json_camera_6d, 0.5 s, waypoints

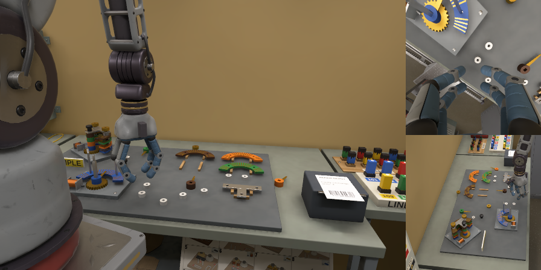R -158 90 680, -2 95 30, 84 -15 52, 27, tips 18 -21 147, 18 21 146, -18 21 147, -18 -22 146. Base. Camera 388, 1 -95 -31
{"arm": {"position": [-0.158, 0.090, 0.680], "rotation": [-0.537, -0.260, 0.802, 0.843, -0.148, 0.517], "gripper": 0.027, "thumb": [0.018, -0.021, 0.147], "index": [0.018, 0.021, 0.146], "middle": [-0.018, 0.021, 0.147], "ring": [-0.018, -0.022, 0.146]}, "base": [0.000, 0.000, 0.000]}

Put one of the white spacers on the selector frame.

{"arm": {"position": [-0.083, 0.132, 0.668], "rotation": [-0.800, -0.186, 0.571, 0.600, -0.233, 0.765], "gripper": 0.027, "thumb": [0.018, -0.022, 0.147], "index": [0.018, 0.022, 0.146], "middle": [-0.018, 0.021, 0.147], "ring": [-0.018, -0.022, 0.146]}, "base": [0.000, 0.000, 0.000]}
